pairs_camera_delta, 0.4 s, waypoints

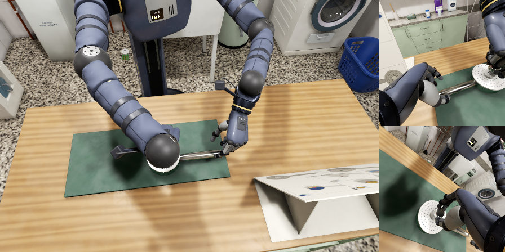R -84 73 732, -2 54 84, -8 -84 54, 22, tips 15 27 124, 24 64 126, 7 64 124, -10 43 56, -22 42 51. L 82 65 760, -51 53 68, -15 -83 54, 27, tips 15 -17 125, 15 -76 125, 6 -43 75, -10 -40 66, -21 -39 59. Camera 747, 2 -55 -84

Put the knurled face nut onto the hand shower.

R: position x=+0 y=+2 z=+3 rotation rx=-0.1 ry=+0.0 rz=+0.1 grip=-15 thumb thumb_x=+2 thumb_y=+12 thumb_z=-3 index index_x=-1 index_y=-7 index_z=-2 middle middle_x=+0 middle_y=-4 middle_z=-1 ring ring_x=+0 ring_y=+0 ring_z=+0 little little_x=+0 little_y=+0 little_z=+0 | L: position x=+1 y=+6 z=+11 rotation rx=+0.0 ry=+0.0 rz=-0.2 grip=-1 thumb thumb_x=+0 thumb_y=+0 thumb_z=+0 index index_x=+0 index_y=+0 index_z=+0 middle middle_x=+0 middle_y=+0 middle_z=+0 ring ring_x=+0 ring_y=+1 ring_z=+0 little little_x=+0 little_y=+0 little_z=+0
